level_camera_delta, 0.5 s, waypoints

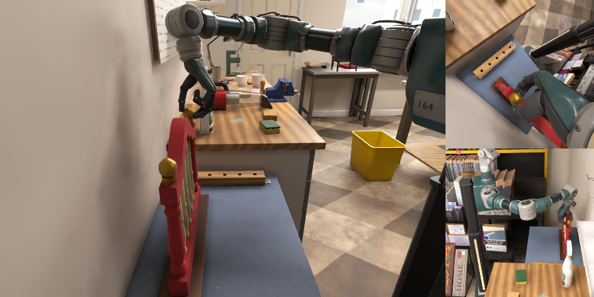R -93 202 708, -45 88 -14, 87 47 15, 26, tips 15 25 124, 23 67 125, 6 66 125, -10 40 65, -21 39 59. Base. Camera 1295, -1 41 91, 100 1 0

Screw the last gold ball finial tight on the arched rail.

R498501497499625501483t502515496i499493498m500492497r500500495l501501496 B500500500
